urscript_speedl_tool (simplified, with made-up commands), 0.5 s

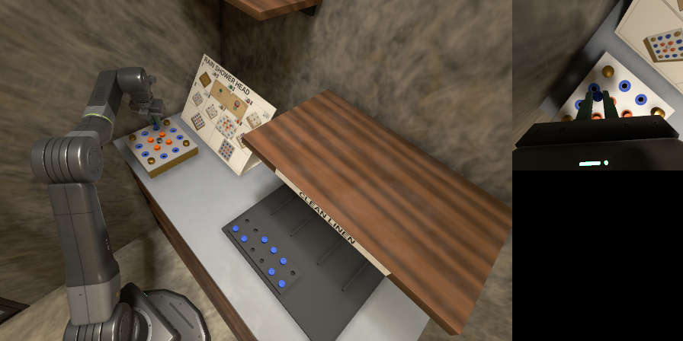R -333 711 750, 2 98 21, 100 -1 -7, 18. Base. Camera 803, 8 79 60, 100 -10 0

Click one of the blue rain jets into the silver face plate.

speedl(in_tool([0.007, -0.015, 0.027, 0.01, 0.00, -0.02]), a=5)
rq_move(254)
set_base([0.000, 0.000, 0.000])
